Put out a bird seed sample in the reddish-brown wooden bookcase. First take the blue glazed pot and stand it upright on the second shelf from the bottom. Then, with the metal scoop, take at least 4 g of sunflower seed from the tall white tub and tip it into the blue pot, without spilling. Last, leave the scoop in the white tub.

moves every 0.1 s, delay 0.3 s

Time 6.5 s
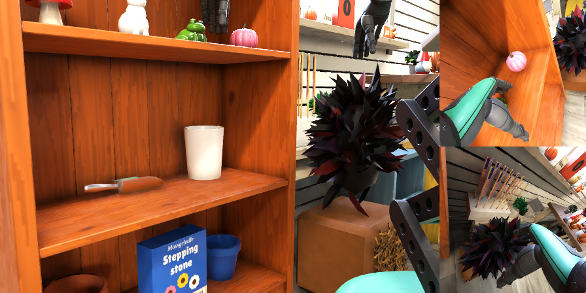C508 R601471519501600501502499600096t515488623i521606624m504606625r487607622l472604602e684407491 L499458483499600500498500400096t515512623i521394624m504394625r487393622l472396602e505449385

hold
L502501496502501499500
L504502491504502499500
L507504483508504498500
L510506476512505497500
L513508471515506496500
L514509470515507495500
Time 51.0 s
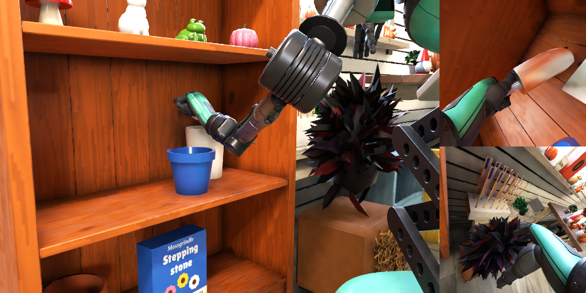C508 R601471519501600501502499600096t515488623i521606624m504606625r487607622l472604602e686423498 L467511495413520545505594467000t564404579i522463560m505459566r488459559l471455551e527491389

L492497474498504493500e497473477
L490499469497505493500
L489502467498505495500
L489507466498504497500
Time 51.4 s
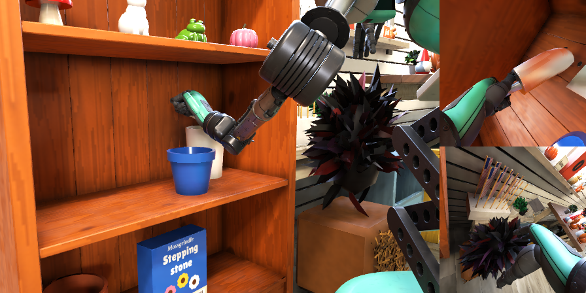C508 R601471519501600501502499600096t515488623i521606624m504606625r487607622l472604602e686423498 L466511491415524548508594466000t564404579i522463560m505459566r488459559l471455551e527488384

L490510467498503498500
L490512468499502499500
L490513468499502500500e497486495
L490513468498502501500e496486496
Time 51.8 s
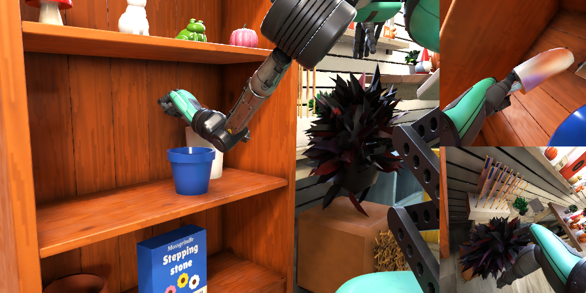C508 R601471519501600501502499600096t515488623i521606624m504606625r487607622l472604602e686423498 L462513478421533552512592462000t564404579i522463560m505459566r488459559l471455551e526475375

L491512469498502501500e497491498
L493510474498501503500e500494498
L497505480498500506500e501499499
L501499488498499511500e503502499
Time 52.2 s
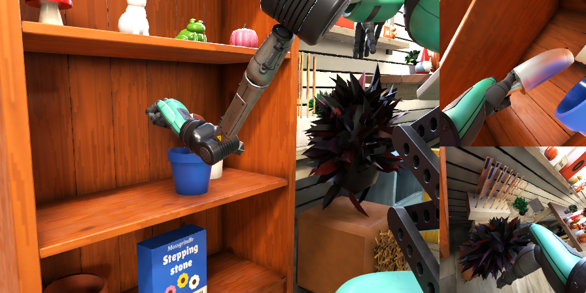C508 R601471519501600501502499600096t515488623i521606624m504606625r487607622l472604602e686422498 L458518464423534555511591459000t564404579i522463560m505459566r488459559l471455551e525468372

L505495494497498514500
L508491499497498516500
L509489501497498517500
L509489501497498518500
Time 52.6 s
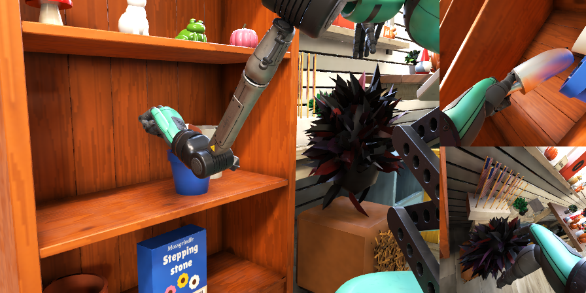C508 R601471519501600501502499600096t515488623i521606624m504606625r487607622l472604602e686423498 L456521455421528554502590456000t564404579i522463560m505459566r488459559l471455551e526467371

L508489502497498518500
L508489502497499518500
L509489502497500518500e497502503
L510490502497501518500
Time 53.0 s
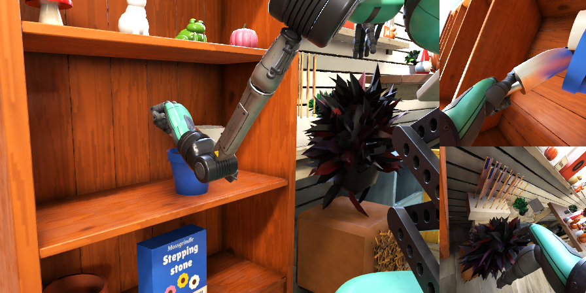C508 R601471519501600501502499600096t515488623i521606624m504606625r487607622l472604602e686423498 L460516455414510550481585451000t564404579i522463560m505459566r488459559l471455551e528470371

L510490502497501518500
L511490502497502517500
L511489503498502517500
L510490502498502518500
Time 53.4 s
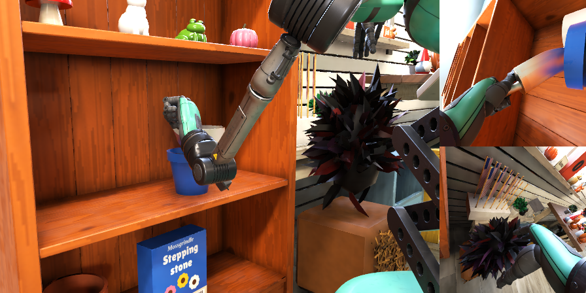C508 R601471519501600501502499600096t515488623i521606624m504606625r487607622l472604602e686422498 L464511456414489550460574447000t564404579i522463560m505459566r488459559l471455551e528471372

L509490502497503518500
L510490502497503518500
L510490502497502518500e493495502
L510491502497502517500
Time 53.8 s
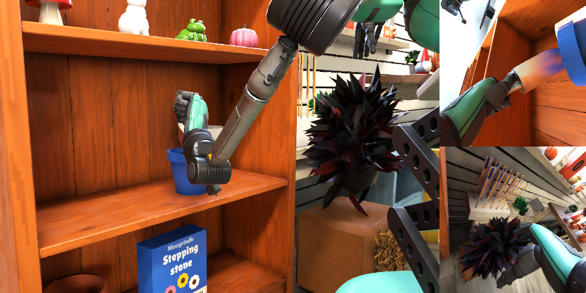C508 R601471519501600501502499600096t515488623i521606624m504606625r487607622l472604602e686423498 L468506457421469552441558445000t564404579i522463560m505459566r488459559l471455551e527472373

L510492503497503516500
L510495503496503515500
L511497503496503514500
L511498502496503514500
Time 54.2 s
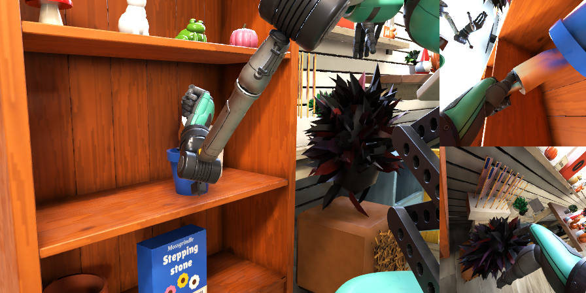C508 R601471519501600501502499600096t515488623i521606624m504606625r487607622l472604602e686423498 L473501458433453557426537444000t564404579i522463560m505459566r488459559l471455551e525470373

L511498503496502514500
L511498503496502513500
L511498503495503513500
L511498502495503513500e495488499
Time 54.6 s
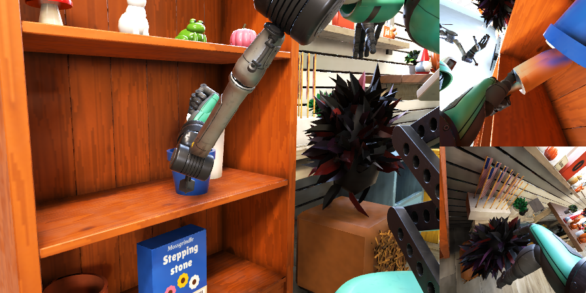C508 R601471519501600501502499600096t515488623i521606624m504606625r487607622l472604602e686423498 L478500460445444562418519446000t564404579i522463560m505459566r488459559l471455551e523468373

L511498502496503513500e495488499
L511497503496503514500
L511497503496503514500
L510498503496502512500
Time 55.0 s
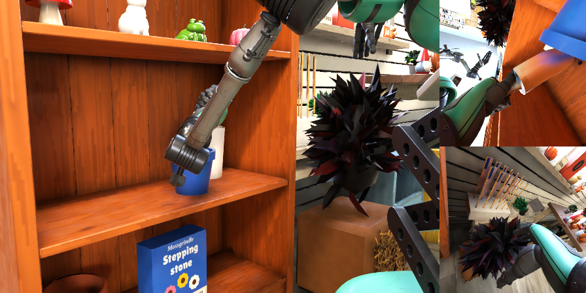C508 R601471519501600501502499600096t515488623i521606624m504606625r487607622l472604602e686423498 L484499461461439569415496448000t563404579i522463560m505459566r488459559l471455551e522465373

L508498503496502510500
L506498501497502508500
L504498500498501505500
L502499500
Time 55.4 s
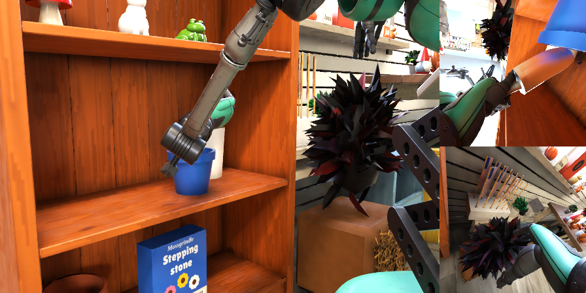C508 R601471519501600500502499600096t515488623i521606624m504606625r487607622l472604602e686422497 L489498463476437574415476452000t563404579i522463560m505459566r488459559l471455551e521461372

hold
hold
hold
hold
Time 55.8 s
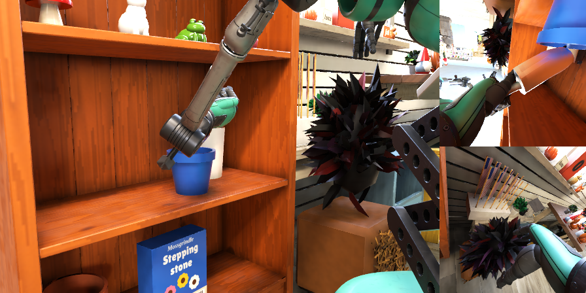C508 R601471519501600501502499600096t515488623i521606624m504606625r487607622l472604602e686422497 L491498463482438577417468455000t563403579i522463560m505459566r488459559l471455551e521458371

L498500500501500498500
L496500499502499496500
L493500498503498492500
L491500497504498488500
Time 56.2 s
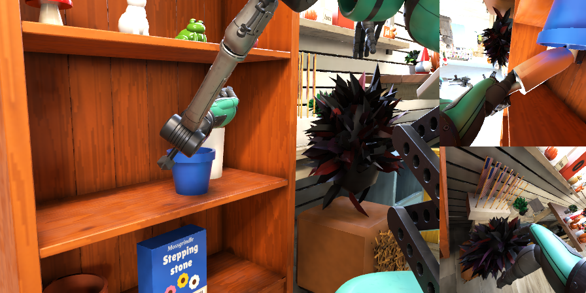C508 R601471519501600501502499600096t515488623i521606624m504606625r487607622l472604602e686422497 L491498463482438577417468455000t563403579i522463560m505459566r488459559l471455551e521458371

L488501497505497485500e499509504
L487502496506496483500
L486502497506496483500
L486500496506497483500
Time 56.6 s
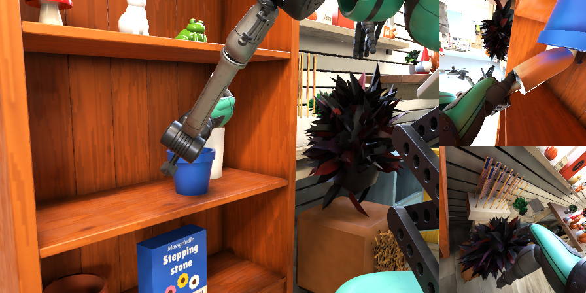C508 R601471519501600501502499600096t515488623i521606624m504606625r487607622l472604602e686422497 L488498463473438573415480452000t563403579i522463560m505459566r488459559l471455551e522461372

L486500496506497483500
L487501496506496483500
L487502496506496483500
L487503496505497483500
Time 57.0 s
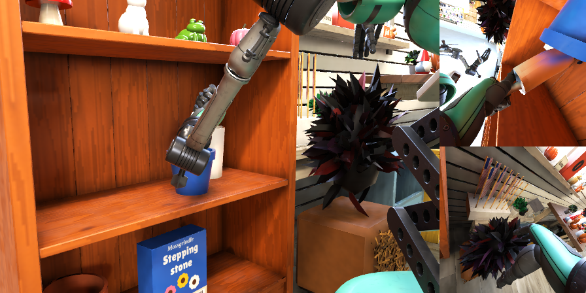C508 R601471519501600501502499600096t515488623i521606624m504606625r487607622l472604602e686423498 L481499461454441566415506447000t563403579i522463560m505459566r488459559l471455551e522466373

L488505497505497483500e503506501
L490507497504497482500e503504500
L490508498503498482500e502503500
L490509498503498482500
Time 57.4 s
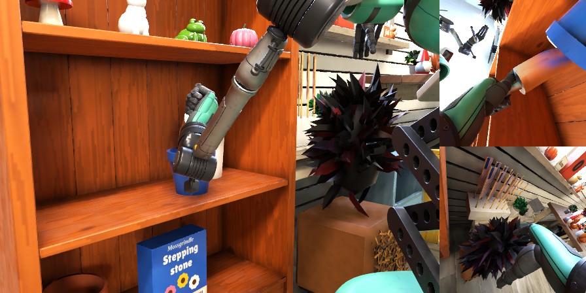C508 R601471519501600501502499600096t515488623i521606624m504606625r487607622l472604602e686423498 L475500459437449559423531445000t563404579i522463560m505459566r488459559l471455551e525470373

L490509498503497482500
L491509497503497482500
L491509497503498482500
L490509497503498482500
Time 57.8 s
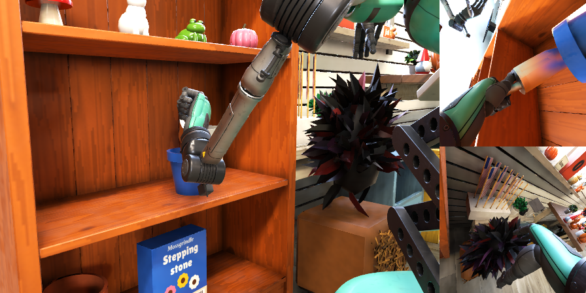C508 R601471519501600500502500600096t515488623i521606624m504606625r487607622l472604602e686423498 L470505457424465554436553445000t563404579i522463560m505459566r488459559l471455551e526471373

L489509497503498482500
L490508498503498482500e500496498
L491508498503500482500
L491509498504501482500
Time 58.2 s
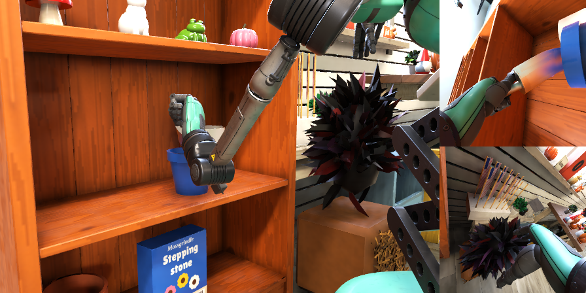C508 R601471519501600501502499600096t515488623i521606624m504606625r487607622l472604602e686423498 L466509456416481551452569446000t563404579i522463560m505459566r488459559l471455551e528472372

L491510498504501482500
L492510498503502482500
L492509498503502482500
L491509499503502483500
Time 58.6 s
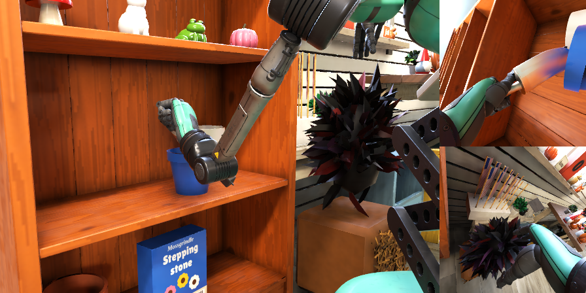C508 R601471519501600501502499600096t515488623i521606624m504606625r487607622l472604602e686423498 L460515455413505550476583450000t563404579i522463560m505459566r488459559l471455551e528470371

L490507504502502483500e491489501
L490503510500501483500
L491497521497501483500
L491493530494501483500
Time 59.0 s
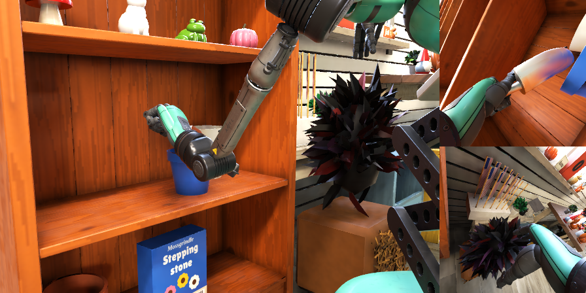C508 R601471519501600501502499600096t515488623i521606624m504606625r487607622l472604602e686423498 L457520455419524553497589455000t564404579i522463560m505459566r488459559l471455551e526468371

L492492533493500483500
L494493530494499484500e491492504
L498496524496498483500
L501501517497498483500
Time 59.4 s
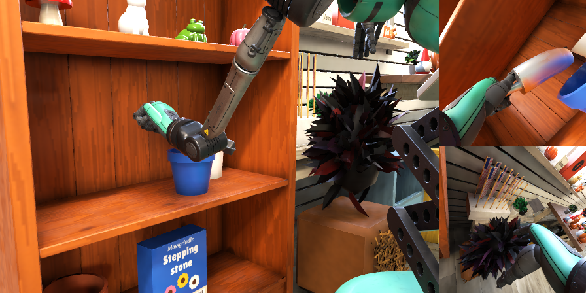C508 R601471519501600501502499600096t515488623i521606624m504606625r487607622l472604602e686423498 L453520463429546553518586452000t564404579i522463560m505459566r488459559l471455551e522463372

L502504511498497483500
L502505509499496482500
L502506508499496482500
L502507507499496482500
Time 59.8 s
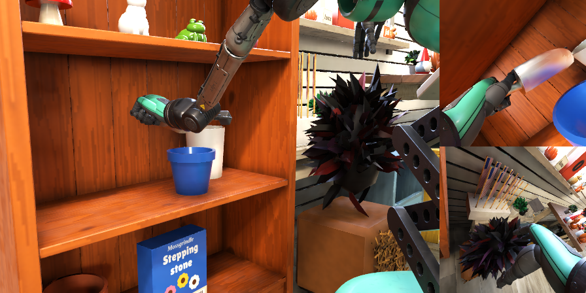C508 R601471519501600501502499600096t515488623i521606624m504606625r487607622l472604602e686422498 L452520474442565548540575447000t563404579i522463560m505459566r488459559l471455551e519461373

L501506507499496483500
L501505506499496485500
L501503504499497490500
L501502502499498493500
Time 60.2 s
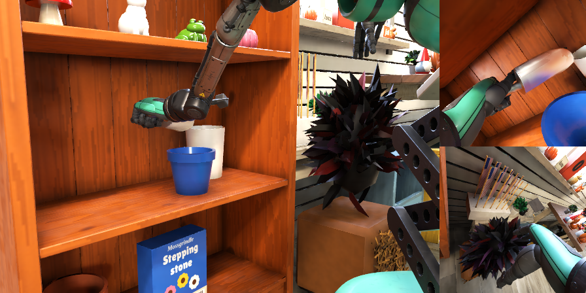C508 R601471519501600501502499600096t515488623i521606624m504606625r487607622l472604602e686422498 L453524477458579545561561449000t563404579i522463560m505459566r488459559l471455551e515456376

hold
L500500500
hold
hold
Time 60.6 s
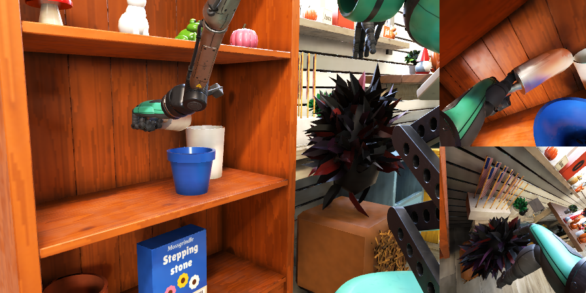C508 R601471519501600501502499600096t515488623i521606624m504606625r487607622l472604602e686422498 L454526480471586542572549451000t563404579i522463560m505459566r488459559l471455551e509450380

hold
hold
hold
hold
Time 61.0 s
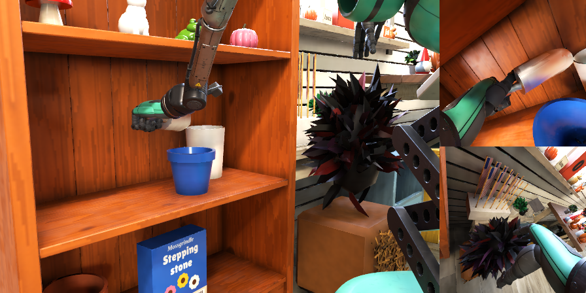C508 R601471519501600501502499600096t515488623i521606624m504606625r487607622l472604602e686422498 L454526480471586542573548451000t563404579i522463560m505459566r488459559l471455551e509450380

hold
hold
hold
hold
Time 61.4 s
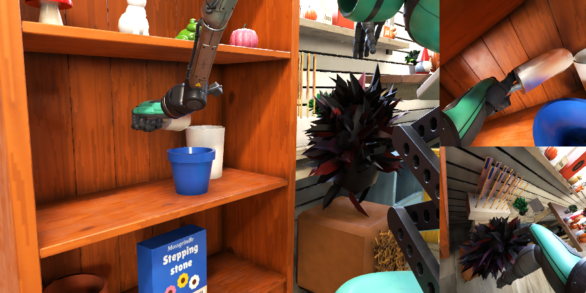C508 R601471519501600501502499600096t515488623i521606624m504606625r487607622l472604602e686422498 L454526480471586542573548451000t563404579i522463560m505459566r488459559l471455551e509450380

hold
hold
hold
hold
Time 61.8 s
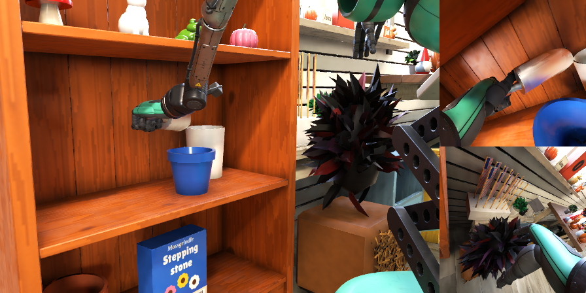C508 R601471519501600501502499600096t515488623i521606624m504606625r487607622l472604602e686422498 L454526480471586542573548451000t563404579i522463560m505459566r488459559l471455551e509450380

hold
hold
hold
hold
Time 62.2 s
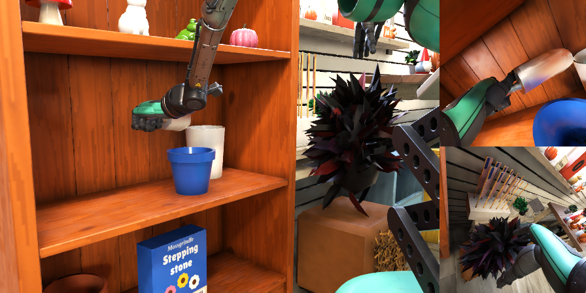C508 R601471519501600501502499600096t515488623i521606624m504606625r487607622l472604602e686422498 L454526480471586542573548451000t563404579i522463560m505459566r488459559l471455551e509450380

hold
hold
hold
hold
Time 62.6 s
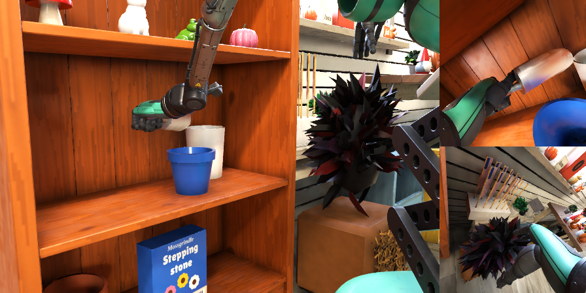C508 R601471519501600501502499600096t515488623i521606624m504606625r487607622l472604602e686422498 L454526480471586542573548451000t563404579i522463560m505459566r488459559l471455551e509450380

hold
hold
hold
hold
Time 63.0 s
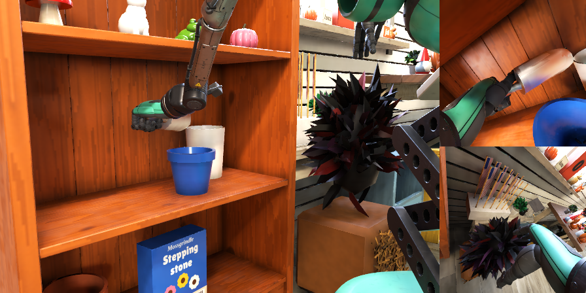C508 R601471519501600501502499600096t515488623i521606624m504606625r487607622l472604602e686422498 L454526480471586542573548451000t563404579i522463560m505459566r488459559l471455551e509450380

hold
hold
hold
hold
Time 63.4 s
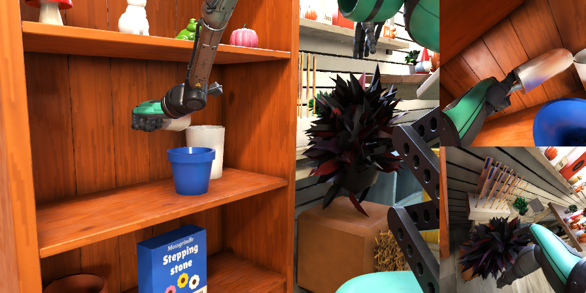C508 R601471519501600501502499600096t515488623i521606624m504606625r487607622l472604602e686422498 L454526480471586542573548451000t563404579i522463560m505459566r488459559l471455551e509450380

hold
hold
hold
hold
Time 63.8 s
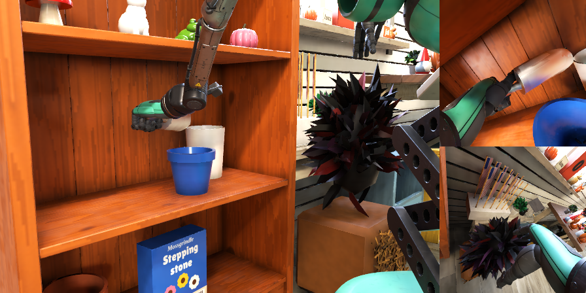C508 R601471519501600501502499600096t515488623i521606624m504606625r487607622l472604602e686422498 L454526480471586542573548451000t563404579i522463560m505459566r488459559l471455551e509450380

hold
hold
hold
hold
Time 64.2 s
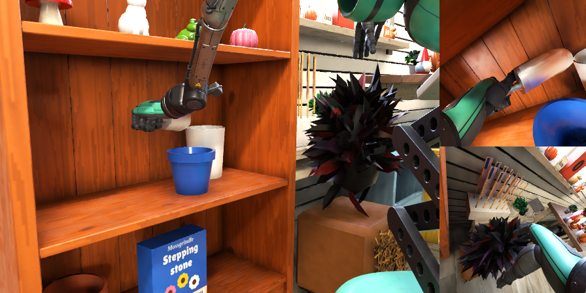C508 R601471519501600501502499600096t515488623i521606624m504606625r487607622l472604602e686422498 L454526480471586542573548451000t563404579i522463560m505459566r488459559l471455551e509450380

hold
hold
hold
hold
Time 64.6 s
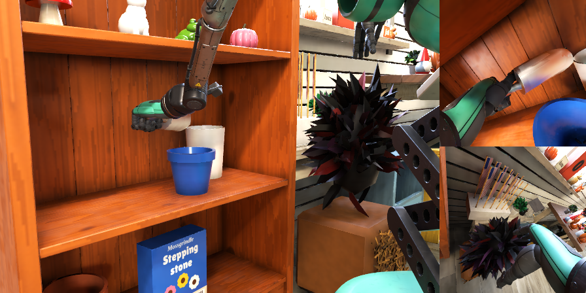C508 R601471519501600501502499600096t515488623i521606624m504606625r487607622l472604602e686422498 L454526480471586542573548451000t563404579i522463560m505459566r488459559l471455551e509450380

hold
hold
hold
hold
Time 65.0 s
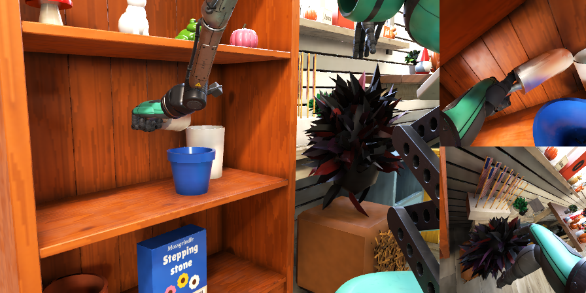C508 R601471519501600501502499600096t515488623i521606624m504606625r487607622l472604602e686422498 L454526480471586542573548451000t563404579i522463560m505459566r488459559l471455551e509450380

hold
hold
L502497501501500502500
L504495503502500505500
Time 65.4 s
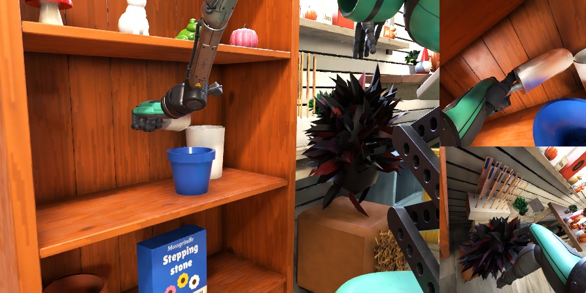C508 R601471519501600501502499600096t515488623i521606624m504606625r487607622l472604602e686422498 L454526480471586542573548451000t563404579i522463560m505459566r488459559l471455551e509450380

L506493505502500509500e508516495
L509491508502499513500e511525495
L511489510502499516500e511527497
L512487511503500517500
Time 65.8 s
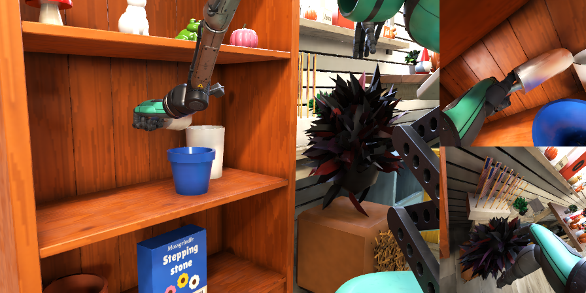C508 R601471519501600501502499600096t515488623i521606624m504606625r487607622l472604602e686422498 L455525480468585543571551451000t563404579i522463560m505459566r488459559l471455551e509451380

L512488511503500518500
L512488512504499518500
L512488512504499518500
L511488511503500518500
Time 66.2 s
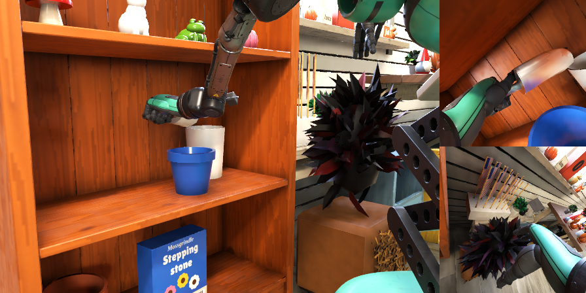C508 R601471519501600501502499600096t515488623i521606624m504606625r487607622l472604602e686423498 L458521484450574544558567454000t563404579i522463560m505459566r488459559l471455551e514461378

L511488512503500518500
L511488512503500518500
L511488511503499518500e495512514
L511489511503499518500
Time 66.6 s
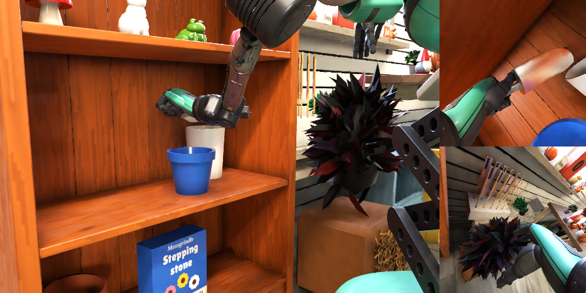C508 R601471519501600501502499600096t515488623i521606624m504606625r487607622l472604602e686423498 L462515489431556546538582457000t563404579i522463560m505459566r488459559l471455551e515469381

L510489511502500517500
L510491511499500515500
L509493512495499512500
L507495512490498509500
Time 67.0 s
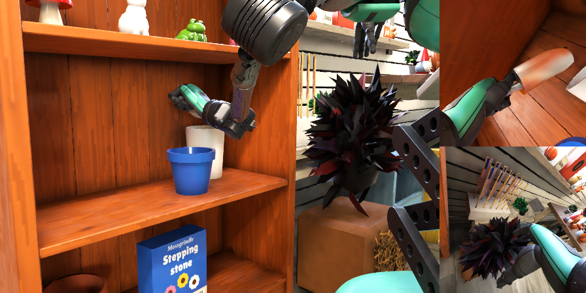C508 R601471519501600501502499600096t515488623i521606624m504606625r487607622l472604602e686422498 L467509494418533547514591461000t563404579i522463560m505459566r488459559l471455551e513475387

L506497512486498505500
L506498512483497503500e494495504
L506499513482497503500e492494505
L506499513482497502500
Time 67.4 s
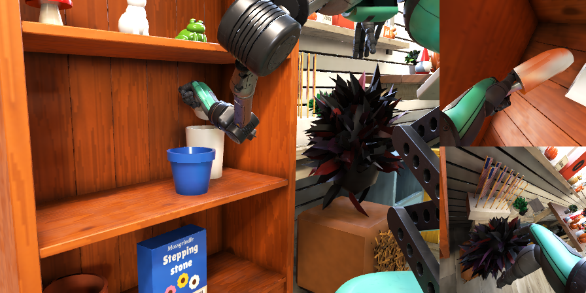C508 R601471519501600501502499600096t515488623i521606624m504606625r487607622l472604602e686422498 L470505499412520544497589454000t563404579i522463560m505459566r488459559l471455551e512478391

L505499514482497502500
L505499515482498502500
L505501515482498501500
L505501515482498501500
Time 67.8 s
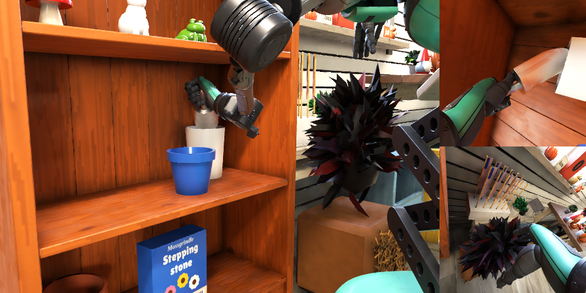C508 R601471519501600501502499600096t515488623i521606624m504606625r487607622l472604602e686423498 L472506505409526533497573432000t563404579i522463560m505459566r488459559l471455551e509476393

L503503515482498501500
L502506515482498500500
L501509514482497500500
L500511514483498500500
